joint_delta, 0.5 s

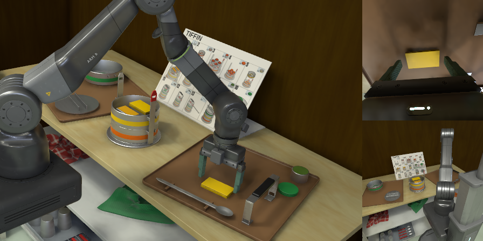R joints 31 54 81 0 45 -41, 489 -330 794, 0 0 -100, 19 -98 0, 105. Torso joints 434. Base. Camera -431 -1011 1552, 65 60 -46, 71 -69 10

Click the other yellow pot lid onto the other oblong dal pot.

R500517500500483500468 B500500500
